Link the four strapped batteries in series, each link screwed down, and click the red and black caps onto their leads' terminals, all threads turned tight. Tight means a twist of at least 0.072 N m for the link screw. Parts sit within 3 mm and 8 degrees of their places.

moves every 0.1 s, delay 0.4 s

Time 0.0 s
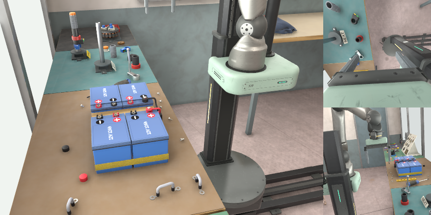C530 R501570582500600500598500522110e572479535

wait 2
R499500499 B500500499
R499500498 B500500498
R499500498500499500500 B500500496
R499500497 B500500495
R498500496500499500500 B500500495
R497500496500498500500 B500500494
R497500496500498500500 B500500492
R497500495500498500500 B500500491
R497500494500498500500 B500500490
R497500493500498500500 B500500489
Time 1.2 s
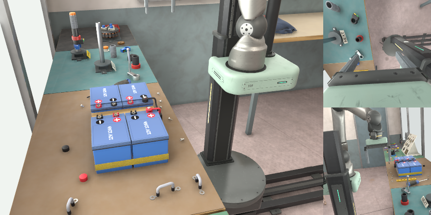C530 R501570581500600500598500522110e572479535

R496500492500498500500 B500500488
R496500492500498500500 B500500488
R496500492500497500500 B500500487
R495500491500497500500 B500500485
R494500490500497500500 B500500484
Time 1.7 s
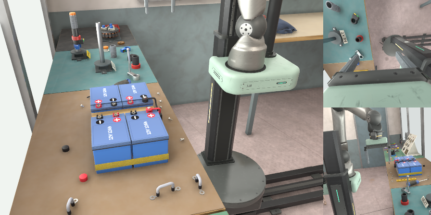C530 R501570581500600500598500522110e572478535

R494500490500497500500 B500500484
R495500490500496500500 B500500483
R495500489500496500500 B500500482
R494500488500496500500 B500500481
R493500488500496500500 B500500481
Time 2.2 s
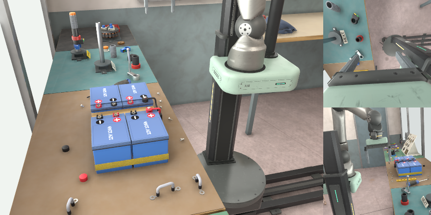C530 R501570581500600500598500522110e572478535

R493500488500496500500 B500500480
R494500487500496500500 B500500479
R494500487500496500500 B500500479
R493500487500496500500 B500500479
R492500486500496500500 B500500478
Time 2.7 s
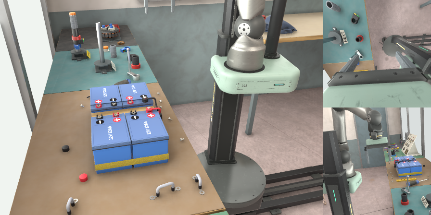C530 R501570581500600500597500523110e572478535

R492500486500495500500 B500500477
R493500486500495500500 B500500477
R493500486500495500500 B500500477
R492500485500495500500 B500500476
R492500485499495500500 B500500476
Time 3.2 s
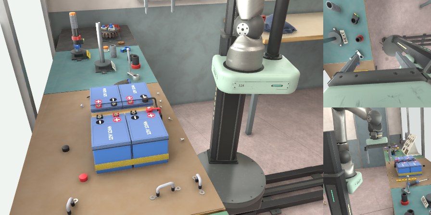C530 R501569581500600500597500522110e572478535

R492500485499495500500 B500500476
R492500485500495500500 B500500475
R492500485500496500500 B500500475
R493500485500496500500 B500500476
R492500484500495500500 B500500476
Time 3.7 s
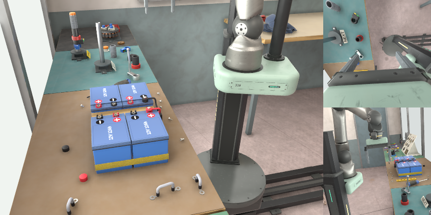C530 R501570581500600499597500523110e571478535

R492500485500495500500 B500500475
R492500485500495500500 B500500475
R492500485500495500500 B500500476
R493500485500495500500 B500500476
R493500485500495500500 B500500476
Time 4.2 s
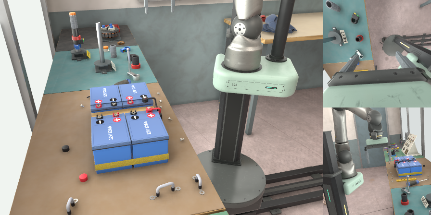C530 R501569581500600500597500522110e571478535

R492500485500495500500 B500500476
R492500486500495500500 B500500477
R493500486500496500500 B500500478
R493500486500496501500 B500500478
R493500487500495501500 B500500478
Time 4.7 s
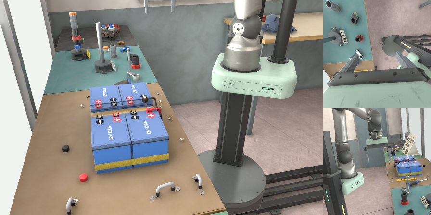C530 R501570581500600500597500523110e571478535

R493500487500495500500 B500500478
R493500487500496500500 B500500479
R493500488500496500500 B500500480
R494500488500496500500 B500500481
R494500488500497500500 B500500481
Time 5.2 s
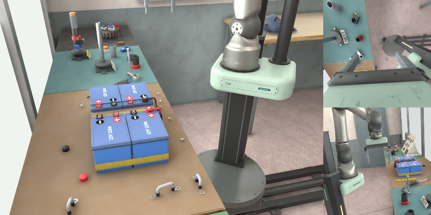C530 R501569581500600500597500523110e571477534

R494500489500497500500 B500500482
R494500490500496500500 B500500483
R495500490499496500500 B500500483
R495500490499497500500 B500500484
R495500491500497500500 B500500485
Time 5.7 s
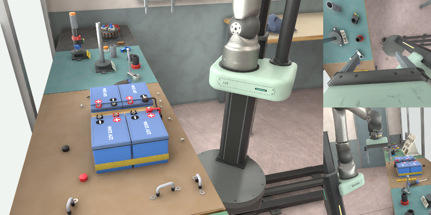C530 R501569581500600500598500522110e571477534

R496500491 B500500486
R496500492500498500500 B500500487
R496500493500497500500 B500500488
R496500493500497500500 B500500489
R497500494500498500500 B500500490
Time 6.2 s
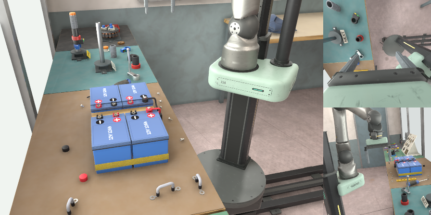C530 R501570581500600500597500523110e571477535

R497500495 B500500491
R497500495500499500500 B500500492
R498500496500498500500 B500500493
R498500497 B500500494
R498500497500499500500 B500500495
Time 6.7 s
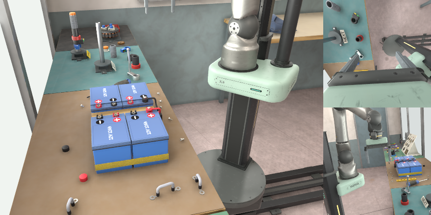C530 R501570581500600500597500523110e571477534

B500500496
R499500499
R499500499 B500500499
hold
hold
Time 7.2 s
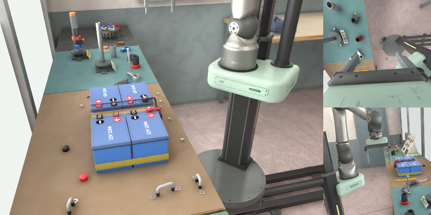C530 R501570581500600500597500522110e571477535

R499499495500502500500
R498498488500505500500
R497499475500509500500
R496500463500513500500
R494499453500517500500
R493499446500520500500
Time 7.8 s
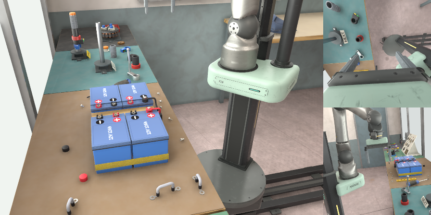C530 R501569580500600500598500521110e571477534

R492500443500521500500
R493500443499521500500
R492500444499521500500
R492500443500521500500
R492500443500521500500
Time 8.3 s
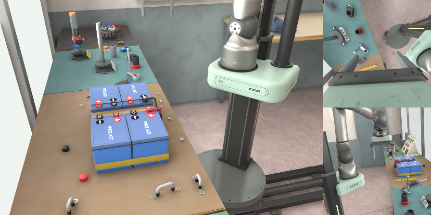C530 R498569559500600500600500494110e575476526

R493499443499521500500
R493500444499521500500
R492500444499521500500
R492500443500521500500
R493500443500521500500
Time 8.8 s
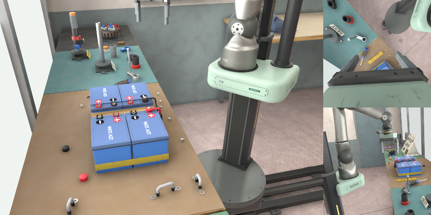C530 R493569527500600501589500455110e577476522

R493500444499521500500e472504507
R492499444499521500500e466506507
R492499444499522500500e463509502
R492500442500521501500
R492500443500518501500
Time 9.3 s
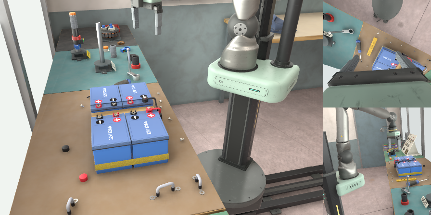C530 R489569496500600501565500424110e568477524

R493500444499515500500
R493500446499510500500
R493500449
R495501460
R497500473
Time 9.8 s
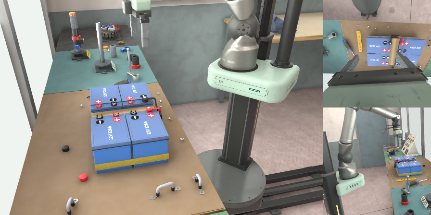C530 R485568464500600501531501405110e548482522

R498500484
R498500490500501500500
R499501495
hold
R500501500
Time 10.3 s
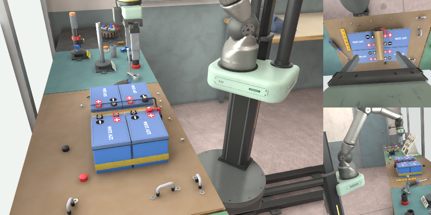C530 R482568440500600500523500403110e534490511

hold
hold
hold
hold
R500494500
R501490497500499500490e499500502
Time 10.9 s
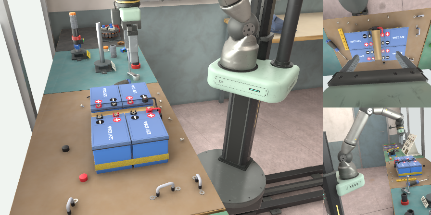C530 R481569437500600500522500402110e532492509

R506499484500498500500
R510513470500497500481
R515525459500496500500
R516531456500496500487
R516533455500495500500
R516533454499495500488
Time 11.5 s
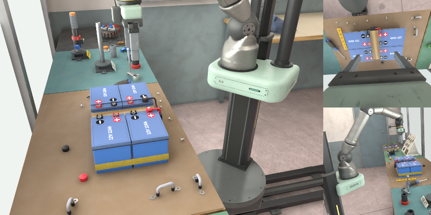C530 R482567434500600500524500403100e531492508

R516532455499496501500e490526466
R516533455500496501487
R517533454500495500500
R517533454499495500488
R516533455499496500500
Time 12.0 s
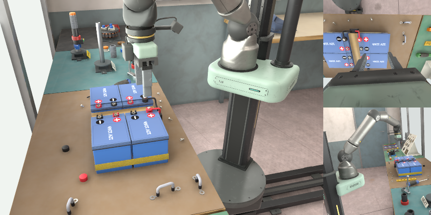C530 R491585408500600500532500405062e525503491

R515535457499497500492
R513539462
R510542470500499501497
R507535480
R504526488e500521489
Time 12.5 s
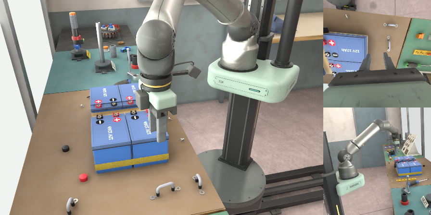C530 R500604382501600500540500408029e523521469

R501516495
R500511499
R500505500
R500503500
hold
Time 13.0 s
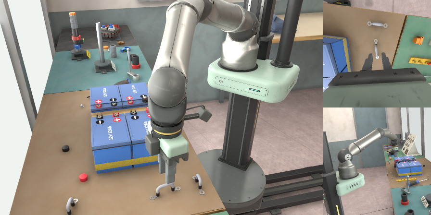C530 R505621370500600500541500409026e526539455

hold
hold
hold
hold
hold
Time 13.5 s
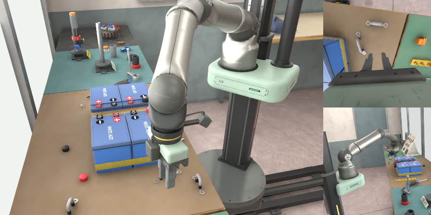C530 R505625370500600500541500409026e526540454

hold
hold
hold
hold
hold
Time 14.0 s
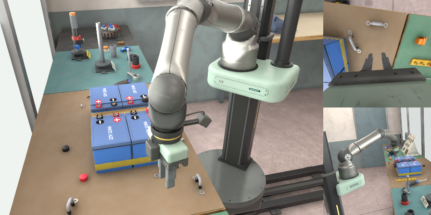C530 R505624370500600500541500409026e526540454

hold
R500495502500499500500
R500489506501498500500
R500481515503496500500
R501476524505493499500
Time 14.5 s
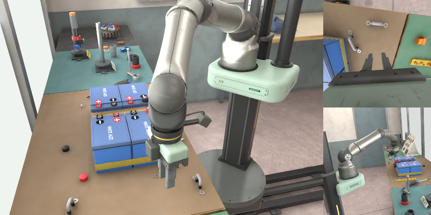C530 R505624370500600500541500409026e526540454

R502472534507490499500
R502476540509489499500
R502500534508492499500
R501526522506496499500
R500531511e493512499
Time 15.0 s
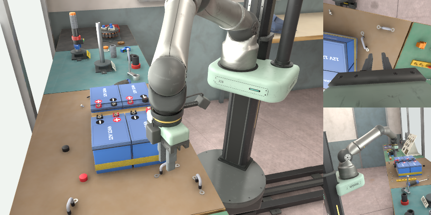C530 R505617376500600504547504412026e525533458

R500522503e494511498
R500514500e497507498
R501510499
R500505500
R500502500
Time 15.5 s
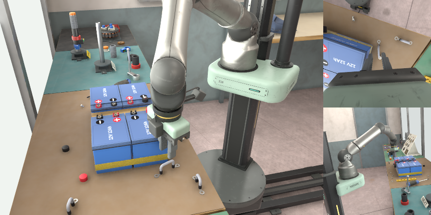C530 R505621391500599515558513419026e523528464

hold
hold
hold
hold
hold
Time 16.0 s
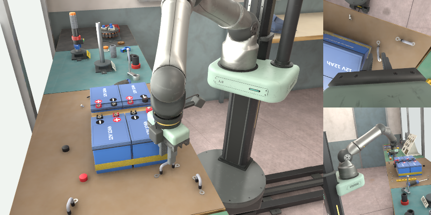C530 R506624391500599515557513419026e522530463

R500506500499500497500
R500512499498500494500
R499515499499501494500
R500513500
R500508501
R500502500
hold
R500500500499500500474
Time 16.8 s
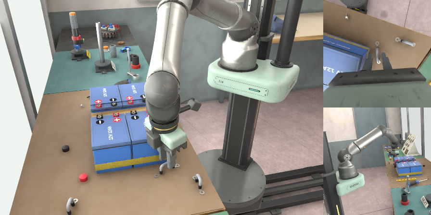C530 R506629391507599514558507419026e519534464

hold
R500500500500500500500
hold
hold
hold
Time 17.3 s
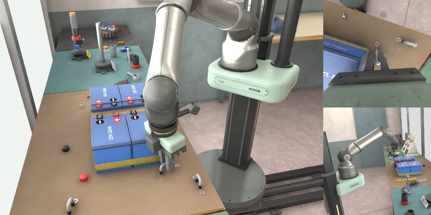C530 R506631391507599513558507418015e519535463

R500494500
R500485500
R500471500
R500460500e503483508
R499449501500501500500
R496446503500505500500
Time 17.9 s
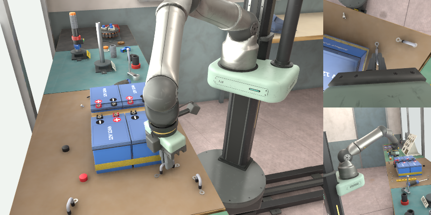C530 R506631391507599514558507419006e519534464

R484457513500521502500
R469473524499539504500
R460487531498550504500e493481529
R459496532498553503500
R458500533499554502500
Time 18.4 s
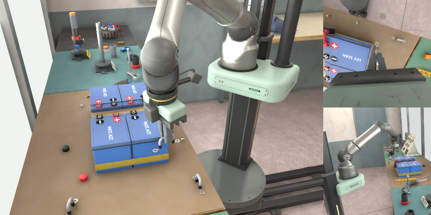C530 R505607391507599513555507417006e522524468

R458500532499555501500
R458500532499555500500e493493520
R457500533498553499500
R457501534498547498500
R458502532498538497500
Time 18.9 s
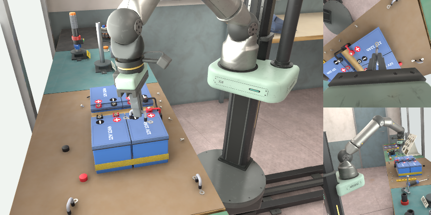C530 R487599406509600504477506403006e520513482

R466504526497522498500
R477506518497509499500
R489508509
R496508503
R499506500
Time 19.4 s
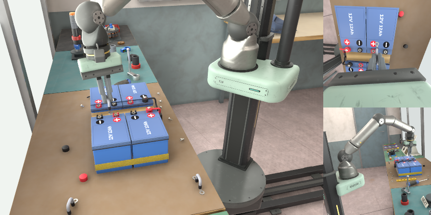C530 R463599424510599493407506464006e515512492

R500503500
hold
R500500500
hold
hold
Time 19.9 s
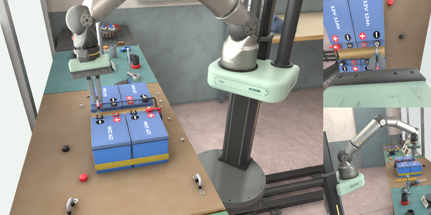C530 R455603431510599488403507477006e512514495

hold
R500504500
R500507501
R500508501
R500506501
R500504500
hold
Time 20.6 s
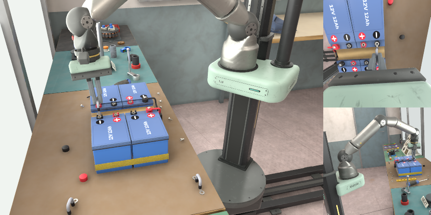C530 R455605431510599488403507477006e512514494

hold
R500500500500501500513
hold
hold
hold
hold
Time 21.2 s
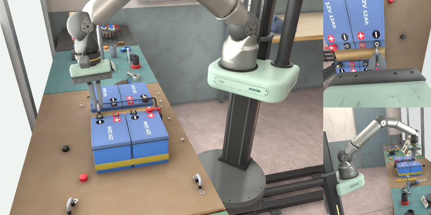C530 R455607431510599488403507477006e511515494

hold
R500494500
R501486501500499500500e502495505
R506476507501497501500e507486510
R513473516501494502500e515476514
R525482528502488504500e524467520
R534497539503483506500e530464525
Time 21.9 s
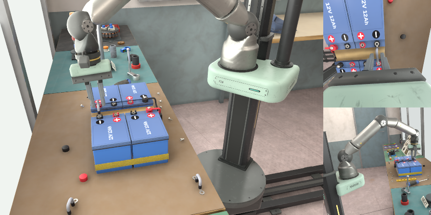C530 R455607431510599488403507478019e512515494

R538505544504482506500e532466524
R539508544505482506500e532470522
R539510544505481505500
R539510545505481505500
R538510544506482505500
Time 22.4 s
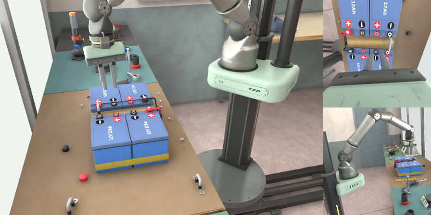C530 R465597443505600492408502461019e522500504

R538511543507483504500
R536519541506486503500
R532528537505491503500
R523539526504496503500
R515546516e476512487
